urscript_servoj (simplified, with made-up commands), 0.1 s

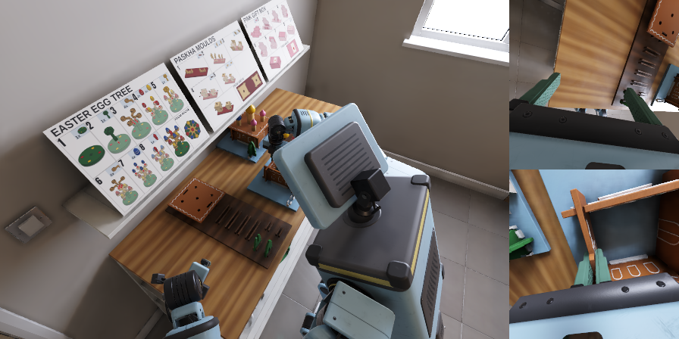R joints 125 52 -94 91 -86 91 -52, 553 -329 929, 0 0 -100, -100 0 0, 7. L joints 123 78 -73 116 104 -85 46, 463 343 1039, 26 -31 -91, 5 -94 33, 110. Torso joints 380. Base. Camera 154 500 1858, 36 -57 -74, -86 -51 -1
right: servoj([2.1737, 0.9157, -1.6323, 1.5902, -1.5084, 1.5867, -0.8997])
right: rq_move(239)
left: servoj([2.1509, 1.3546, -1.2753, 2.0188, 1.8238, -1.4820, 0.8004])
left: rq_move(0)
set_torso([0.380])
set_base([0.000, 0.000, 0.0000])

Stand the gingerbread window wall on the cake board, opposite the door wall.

right: rq_move(195)
set_base([0.000, 0.000, -0.0001])
